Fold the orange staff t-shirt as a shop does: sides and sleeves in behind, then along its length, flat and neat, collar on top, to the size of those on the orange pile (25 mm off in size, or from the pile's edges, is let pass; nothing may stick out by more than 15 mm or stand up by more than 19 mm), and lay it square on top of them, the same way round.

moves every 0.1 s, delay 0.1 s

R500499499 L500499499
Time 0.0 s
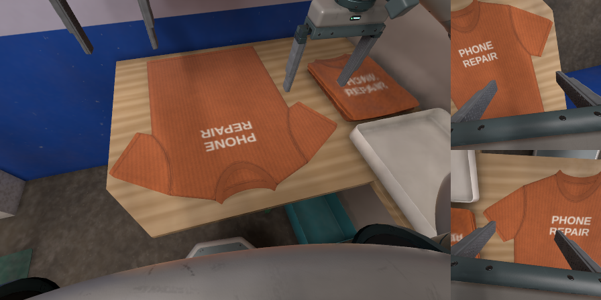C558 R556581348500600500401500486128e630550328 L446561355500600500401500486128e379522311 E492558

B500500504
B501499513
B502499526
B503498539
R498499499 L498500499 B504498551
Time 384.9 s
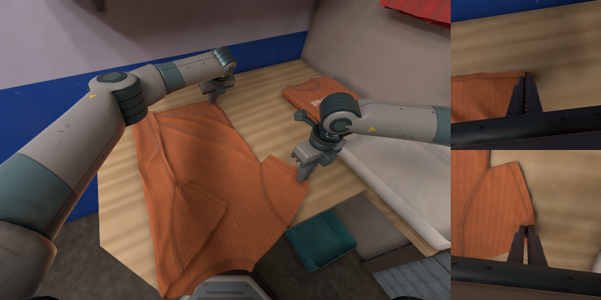C550 R563635333500600500591500542007e643563305 L487634433480588543591500542003e444564341 E500550

R498503498500500500495 L497502498499500500495
hold
R499502498 L498502499
hold
hold
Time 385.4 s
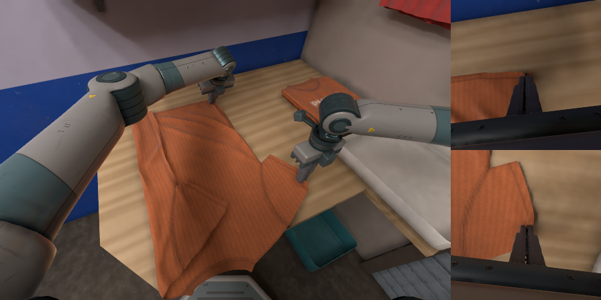C550 R563635333500600501591500542003e642563305 L486634433480588543591500542002e444564341 E500550

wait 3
R499498498499500500500 L499500499
R498494498 L499498499
R498487498 L499495499
R497481498499500499500 L498493498501500499500
R496474498 L498490498
R495470497 L497487497501500498500
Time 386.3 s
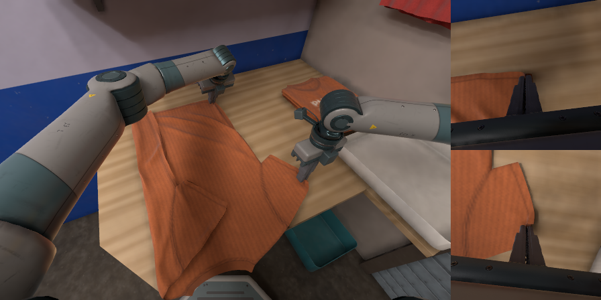C550 R562633332500600500591500542003e642562305 L486634433480588542591500542002e443564341 E500550

R493465496500500498500 L496486498
R490461495 L495485497500500497500
R486458494500500498500 L494484497501500497500
R482456493500500498500e482475519 L493483496501500496500
R478456491500500497500 L492482496501500496500
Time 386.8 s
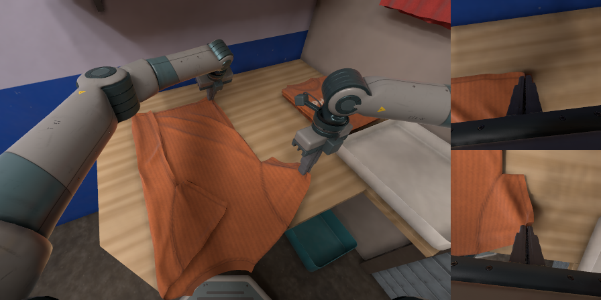C550 R560620331502600500591498542003e640556308 L485629432482589543590497542002e439562341 E500550

R475457489 L491482495501500496500
R472459488500500497500 L490484495501500496500
R469461487 L488485494501500496500
R466464485500500497500 L487486494501500496500
R463466484500500497500e460471527 L485487494501500495500
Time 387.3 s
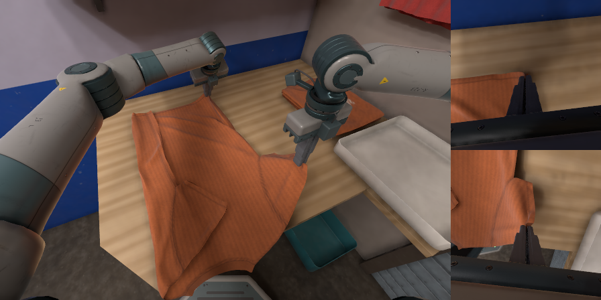C550 R551604328505600500591495542003e631546317 L482623431487589544590492542002e431559340 E500550

R461469483500500497500 L485488493501500495500
R459472482500500497500 L485489493501500495500
R457475481500500497500 L485490492501500495500
R456478481 L484491492502501495500
R454482480500500497500 L483492492502500495500
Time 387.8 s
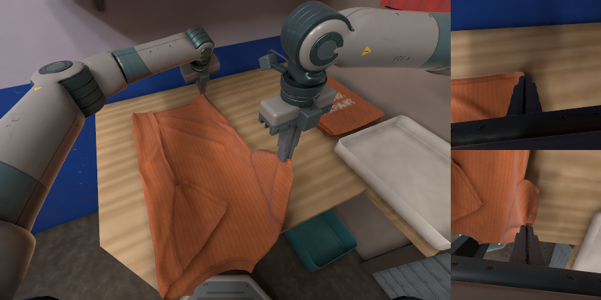C550 R536592322509600501590492542003e614534327 L477618429492589546590486542002e421558339 E500550

R453486480501500497500 L483494492502500495500
R452490479501500497500 L483495492501500495500
R453493479501500497500 L483497492501500495500
R453497479 L483498492501501495500
R453501479500500497500 L483499492502501495500e475503491
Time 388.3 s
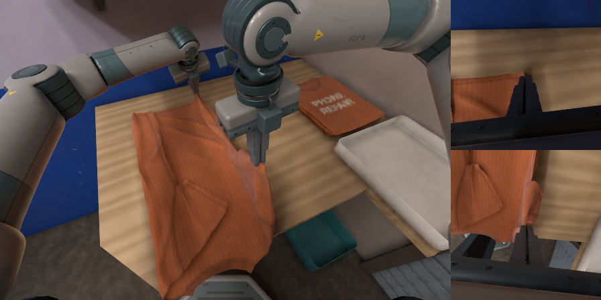C550 R519587315513599502590487542003e591526335 L471616426498588548589480542002e410559336 E500550

R454505479501500497500 L483500492502500494500
R454508479501500497500 L484501492502500494500
R456512480501500497500 L484503492502500494500
R457515481501500497500 L485504493502500494500
R459519482 L486506493502500495500
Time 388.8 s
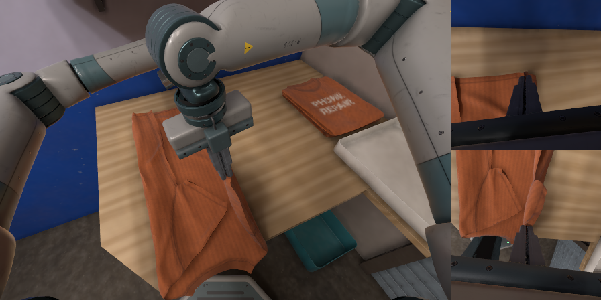C550 R501590307518598502589483542003e567523338 L465617424504587550587472541002e400561332 E500550

R461522482501500498500 L487507493502501495500
R463525483501500498500 L487507493502501495500
R466528484501500497500 L488508494502501494500
R468531485501500497500 L489509494502500494500
R471533486501500497500 L490510495502500494500
